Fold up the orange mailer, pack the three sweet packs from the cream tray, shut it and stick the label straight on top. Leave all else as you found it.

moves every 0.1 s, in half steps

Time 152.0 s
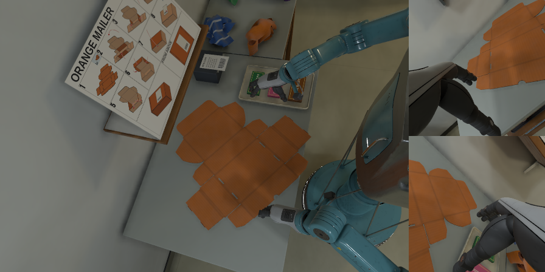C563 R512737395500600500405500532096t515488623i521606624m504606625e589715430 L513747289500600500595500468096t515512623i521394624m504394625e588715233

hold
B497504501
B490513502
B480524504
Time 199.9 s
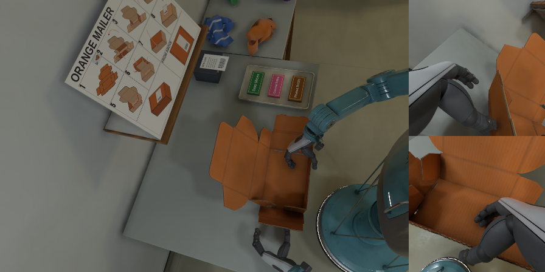C563 R538770338523580445414543527065t515507624i521587625m504587625e610739395 L503760281505531595596471504079t515500624i521406625m504405625e563707184

L465504541501514474500
L465504545503516470500
L465504545505518468500
L467506545505518468500
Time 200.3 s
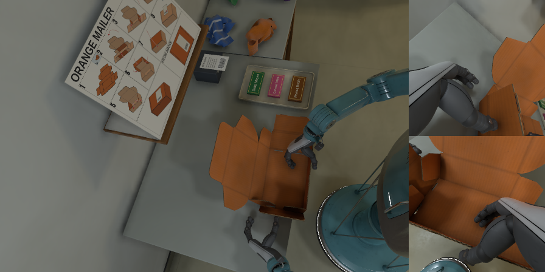C563 R538770338523580445414543527065t515507624i521587625m504586625e609739395 L497760290523524594587451491080t516501624i521406625m504405625e548704192

L473508545507518470500e459516549
L475506545509520472500t501500500e469530553
L483508544511520476500e476538555
Rm496524500 L491506544513520480500t500500501e482538556
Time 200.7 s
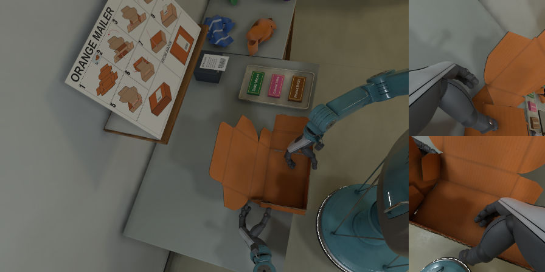C563 R538770338523580445414543527065t515507624i521587625m504586625e609739395 L493761298539513591575438477081t516501624i521406625m504405625e540709203

L499506544512520484500e488540556
L503504540512520488500e493538554
L517500526508512498500t500498500
L530496511502502508500
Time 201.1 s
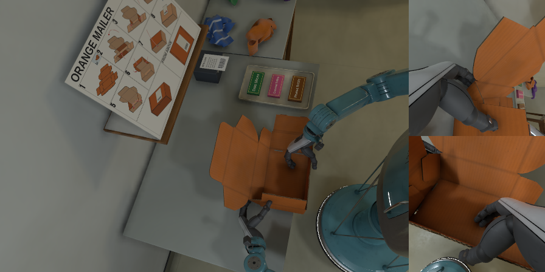C563 R538770338523580445414543527065t515507624i521587625m504586625e609739395 L496761306551502586567436462080t516501625i521406625m504405625e539716213

L536494503498494514500t500501500i500502500
L540496505494490516500t499498501i500504501m500503501
L536500511490484518500t499496501i500505501m500504501
L530502517487478520500t499494500
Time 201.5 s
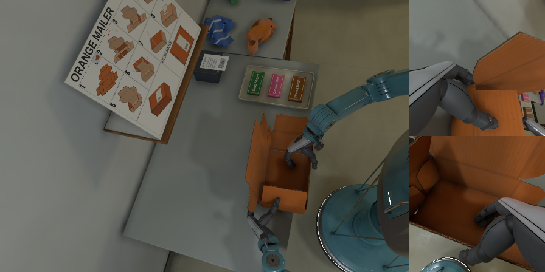C563 R538770338523580445414543527065t515507624i521587625m504586625e609739395 L502760307541513590577443473075t517498626i521410626m504405625e542713205

L523502519487478520500t498493500i500505500m500505500
Rm497525500 L523500521492480518500t498494500
Rt500501501 L520504517492480518500t498497500e449432521
L518516508491482524500t499500500i499500500e461456525
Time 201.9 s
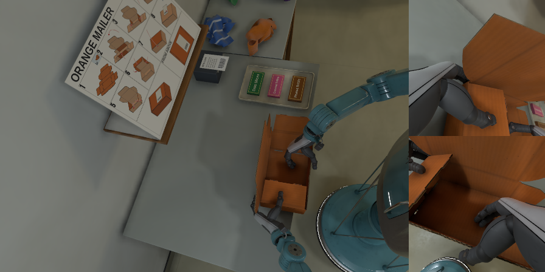C563 R538770338523580445414543527066t515506625i521587625m504587625e610739395 L505760310525524594588454489069t517494625i521413626m505406625e535702205

L512524504491486526500t499503500i500499500e477484523
L496520506494494516500i500498500m499503500
L478510507t497504499
Rt500503500 L468506507i500495500m499498500
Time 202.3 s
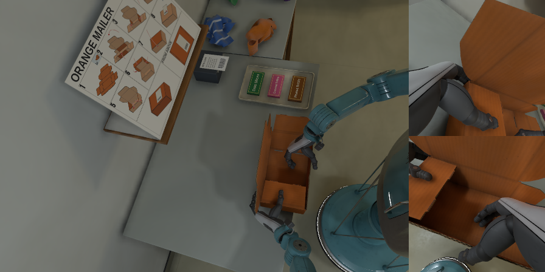C563 R538770338523580445414543527066t515506625i521587625m504587625e610739395 L503763311519529594592462493075t517500625i521411626m504409625e532700209

L468504507t497502499i500494499m500497500
Rt500503499 L480504503
L490502502t497499500
hold
Rt500501500
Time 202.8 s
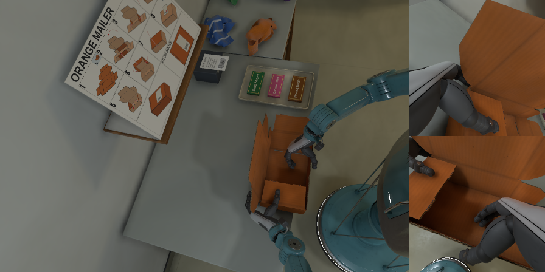C563 R538770338523580445414543527064t515508624i521587625m504587625e609739395 L500763312518529594592462494083t516504624i521406625m504406625e531700210

R504518500i500496500m499506501 Lt497496501
R510504498i500495500m500498501 Lt497495501
R516484498i500495500m500496500 Lt497494501
R516460496i500495500m499493500
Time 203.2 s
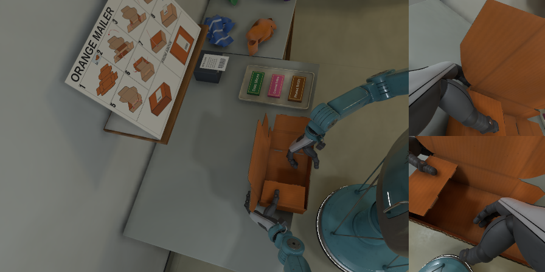C563 R540768338524580445415544527060t515508624i521582625m504584626e610739395 L499763312518529594592462494082t516503624i521406625m504406625e531700210

R510442496500496500500i500495500 Lt497494500
R504438492502486506500m500495500 Lt497494500
R496446488502476512500t500510500i500494500
R492462484502466516500t500501500i500499500m500499500
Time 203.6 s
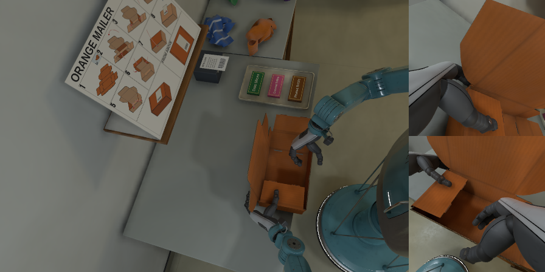C563 R540756336526582449409538516050t515513624i521576625m504579626e605737397 L500763312518529594592462494080t515500624i521406625m504406625e531700210

R489478482503460520500t500505500m500498500
R487488482505458522500t500509499i500496499m500496499 Lt497496500
R487492482503458522500t500501500i500501500m500499500
R487496482503458522500t500501500
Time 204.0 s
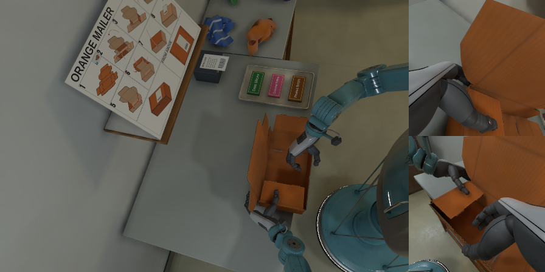C563 R538753333526588460403523488044t515517624i521575625m504577625e601734398 L500763312518529594592462494079t515500624i521406625m504406625e531700210

R487496482503458522500
R487496482503458522500 Lt496497501
R487496482503458522500
R487498482505458522500
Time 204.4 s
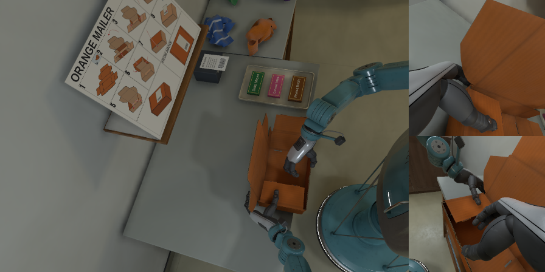C563 R535752329522593471409508458046t515516624i521577625m504577625e597732399 L499763312518529594592462494079t514500625i521406625m504406625e531700210

R487496482505458524500
R488496484503458524500 Lt498497500
R488496484503458522500
R487498482503458522500
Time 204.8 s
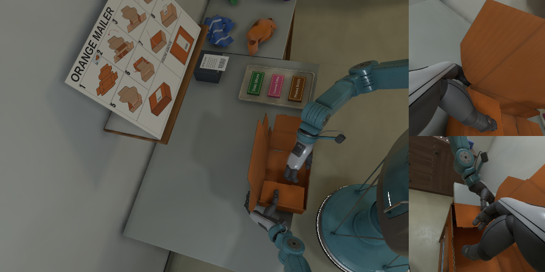C563 R532752326513597479426496432046t515516624i521577625m504577625e593730399 L499763312518529594592462494079t514500625i521406625m504406625e531700210

R487498480505458522500
R487498478505458522500
R487498474505458522500
R485500466505458522500
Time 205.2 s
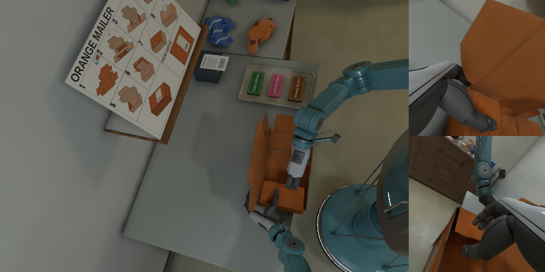C563 R529751321503599486452489413046t515516624i521577625m504577625e587727397 L500763312518529594592462494079t514500625i521406625m504406625e531700210

R483500458507460520500 Lt499498499
R483504446508472512500
R484508436508484504500
R486508432508494500500
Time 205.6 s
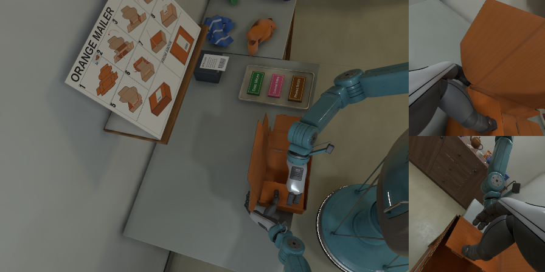C563 R525752309498600491470491405046t515516624i521577625m504577625e579725389 L500763312518529594592462494079t515500624i521406625m504406625e531700210

R488508440506500500500
R493504466504500500500
R498502490 Lt498498501
hold
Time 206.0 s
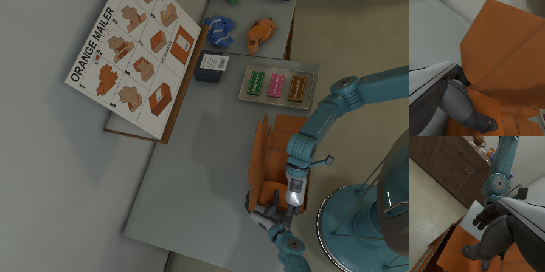C563 R524753302498600494470494405046t515516624i521577625m504578625e575724382 L499763312518529594592462494080t515501624i521406625m504406625e531700210

Lt498498501
R500506500
R500522498506502498500
R502536496510502496500
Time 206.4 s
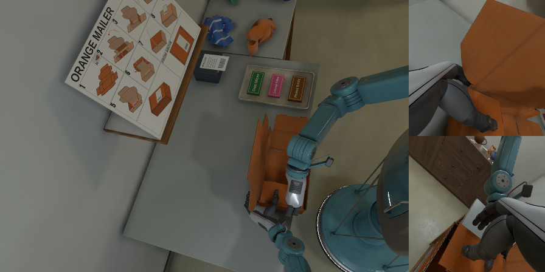C563 R524756302499600497469497405046t515516624i521577625m504578625e575725381 L499763312518529594592462494080t515501625i521406625m504406625e531700210

R502542496512500496500
R502542498508500496500
R504540504502500498500 Lt501501500
R504538508494500502500
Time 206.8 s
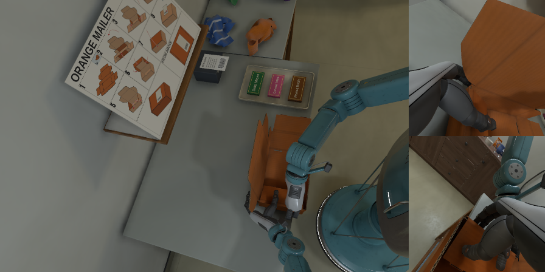C563 R525764302500600501469501405046t515517624i521577625m504578625e575726379 L499764312518529594592462494078t514499625i521406625m504406625e531700210

R504536512490500504500
R504530510490500504500
R502518508t501499501
hold
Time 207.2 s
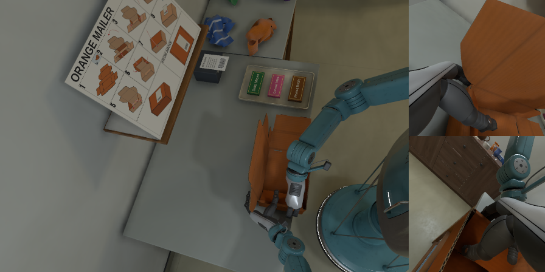C563 R525769304498600496470495405047t515516625i521577625m504578626e579729381 L500764312518529594592462494079t515500625i521406625m504406625e531700210

hold
R500510500492502502500i500499500 Lt501501499i500503500m500501500
R500518498484502506500i500495500 L500500500502500498500t501496499i500507500m500505500
R500520496482500506500 L498500502504504490500t500491500
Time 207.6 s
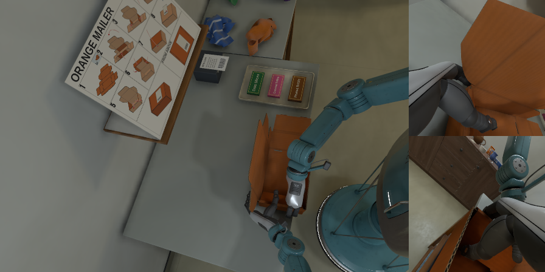C563 R525770303497599490469490405047t515515625i521576625m504578626e582731382 L500764312518529594592462494076t515499624i521409625m504408625e531701210

R500518496484500506500i500495500 L496500502507510480500t500494500i500507500m500505500
R498514496486500506500t500508498i500496499m500497499 L492500500509512476500t500494500m500505500
R498510496488500504500 L492502498509510476500t500498500m500501500
R500504494492500502500t500508499m500497500 L492502496509510476500t500489500i500508500m500504500
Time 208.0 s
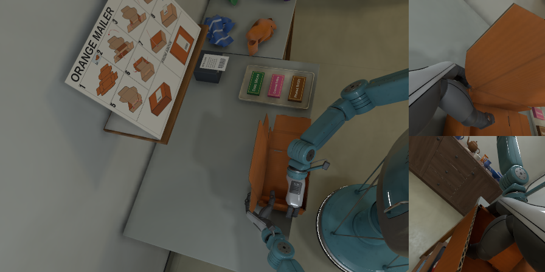C563 R525773302493598479470478407039t515519624i521571625m504575625e586733383 L499763312530519593583447484062t515491624i521416625m504413625e538710208

R498500494i500497500m500498500 L492500498509510476500t500498500i500502500m500501500
R498498492t500505500i500497500m500498500 L494498498506506484500t500501500i500499500m500502500
R498498492t500506500i500495500m500497500
R500498494t500507499i500495499m500497500
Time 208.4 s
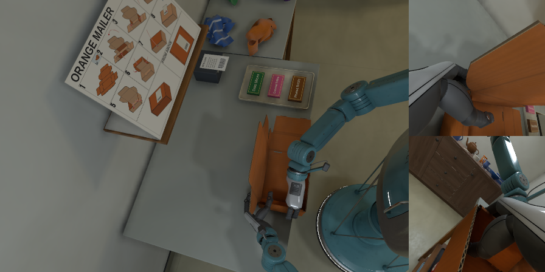C563 R525773300493597479470478407034t515522624i521569625m504572625e585734382 L498763312535512593577440478059t515490624i521417625m504415625e542716209

R498498494t501509499i500494499m500496500
R498498494t501510498i500493499m500496499
Rt501510498i500493499m500496499
R500500498t500509498i500492498m500496499
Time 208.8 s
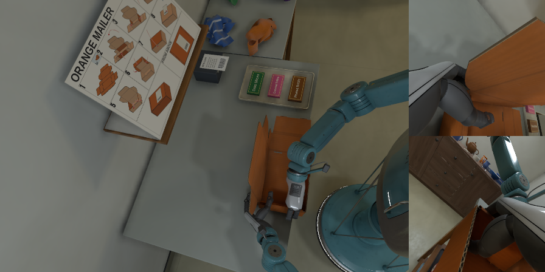C563 R525773300493597479470478407024t516528623i521565625m504568624e585734381 L498763312535512593577440478059t515490624i521416625m504415625e542716209

R500500498t500509498i499491498
Rt500511498i499491498m500497500
Rt501513497i499490498m500496500
Rt501515496i500489497m500496499
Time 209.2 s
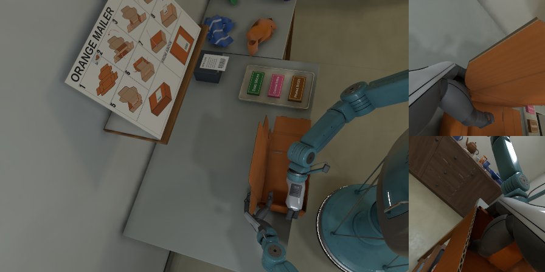C563 R525773299493597479470478407022t515528624i521564625m504566625e585734381 L498763312535512593577440478059t515490624i521416625m504415625e542716209

Rt501516495i500487496m500495498
Rt502517495m500494498
Rt502517495i499487496
Rt501517495i499488496
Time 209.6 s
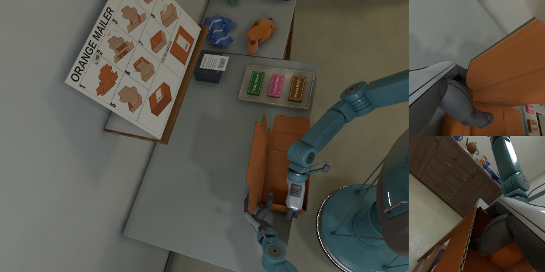C563 R525773299493597479470477407014t516532623i521559624m504562623e585734381 L498763312535512593577440478059t515490624i521416625m504415625e542716209

Rt501518495i499488496m500496499
Rt502518494i500488496m500495499 L502500500
Rt502518494i500487496m500495499 L504498500
Rt502518493i499487495m500495499
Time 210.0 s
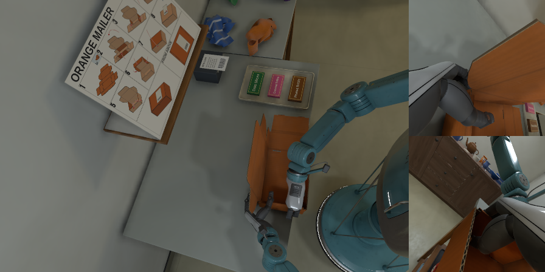C563 R525773299493597479470477407006t516537623i521556624m504559623e585734381 L499763312535512593577440478059t515490624i521416625m504415625e542716209

Rt501518493i499487495m500495499
Rt502520492i499486494m501494498
Rt502521492i499485494m501493498
R500498500502500500500t502523490i499484493 L502502498500500506500
R500498500508500498500t503524490i499483493m500492497 L510504494502500516500
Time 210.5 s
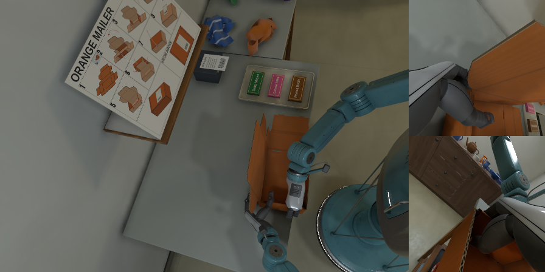C563 R525773299493598479470478407005t515537623i520555624m505558624e585733381 L499763312535513593578441478059t515490624i521416625m504415625e542716208

R500498498510500498500t503525489i499482492 L516508492503498522500
R500498496512500498500t503527488i499481491m500491496 L518508494505498524500
R500500498510500498500t504528487i500481491 L514506496503498520500
R498498500t504530486i501480491 L508504498
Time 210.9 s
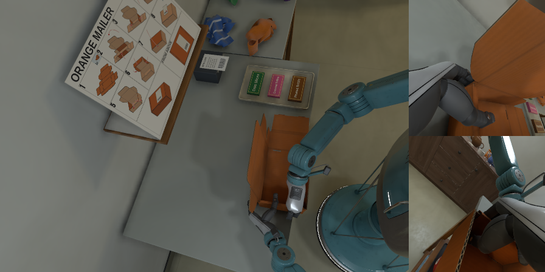C563 R525773299494599487470486406004t515536623i520554624m504557624e582732380 L502764310532516594587455478060t517491624i521416625m504415625e548721206

hold
Rt503532485i498480490m501491496 Lt497500500
Lm500501500
R498498500500502500500t504533483i499478489m500490495 L502504500500502500500t496500500
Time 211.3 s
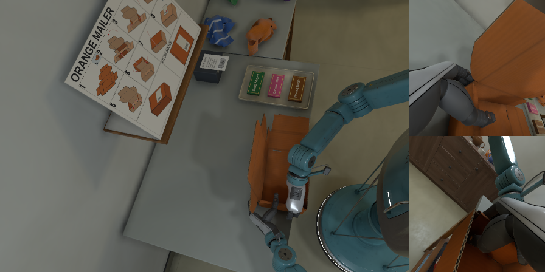C563 R525773299495599487469486406004t515537624i520554624m505557624e582732379 L502764310532516593587456478060t517491625i521416625m504415625e548721206

R500498500500504500500 L504502502500504500500
R502498498500504500500 L506502502500504500500t495500500
R502498498500504500500 L508504502500506500500m500502500
R502498498500506500500 L508504502500506500500
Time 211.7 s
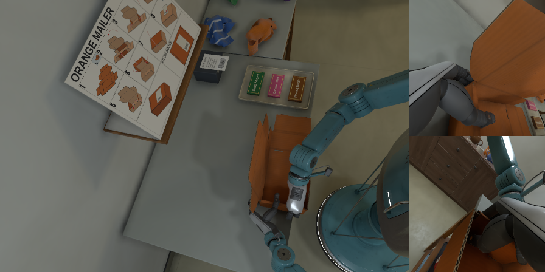C563 R525773299494599488466486407004t515537624i522554624m503557624e583733379 L503764311535516592586456475061t516491625i521416625m504415625e548721206

R502498500500506500500 L508504504500506500500
R502498500500506500500 L508504504500506500500t495499499
R502498500500506500500 L508504504502506500500
hold
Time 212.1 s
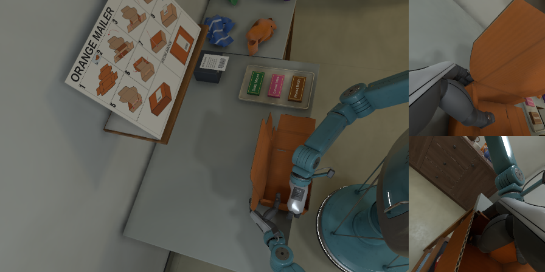C563 R526773299494599488462486408004t515537624i522554624m503557624e584734379 L504764311538516591585456472060t516491624i521416625m504415625e548722207

R500498500 L504504502500502500500
L504504500t494500499
Lm500502499
hold
Rt504534482i498478488m501489494 L508506498502500502500t494500500
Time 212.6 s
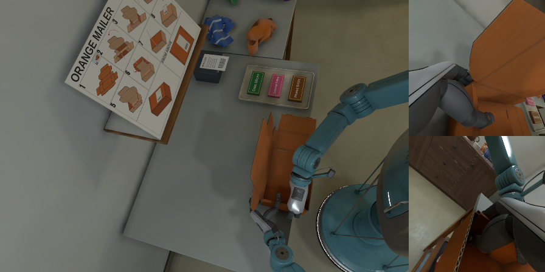C563 R526773299494599488462486408004t515537624i522554624m503557624e584734379 L504764312538516591585456472060t516491624i521416625m504416625e548722207

L514508496502498506500
L518514496504498516500
L518522496507500528500
L516526496507502526500t491500500
